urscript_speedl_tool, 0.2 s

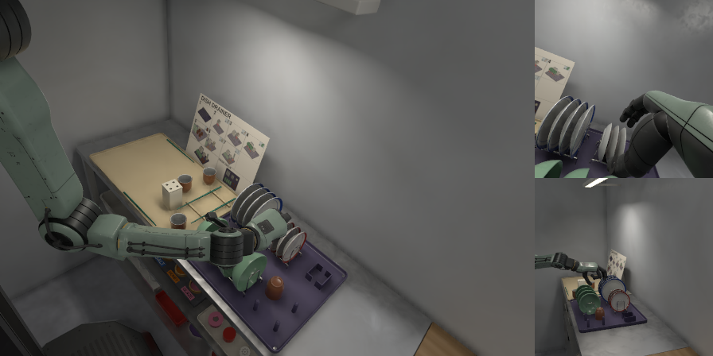R 113 710 625, 13 87 47, 75 -40 53, 70, tips 19 12 149, 31 101 150, 8 101 150, -13 48 79. Base. Camera 1729, 10 63 77, 99 -16 0

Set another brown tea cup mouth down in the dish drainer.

speedl(in_tool([0.259, 0.031, 0.067, -0.09, -0.25, -0.87]), a=5)
rq_move(94)
set_thumb([0.000, -0.009, 0.000])
set_index([0.000, 0.000, 0.000])
set_middle([0.000, 0.000, 0.000])
set_ring([0.000, 0.000, 0.000])
set_base([0.000, 0.000, 0.00])
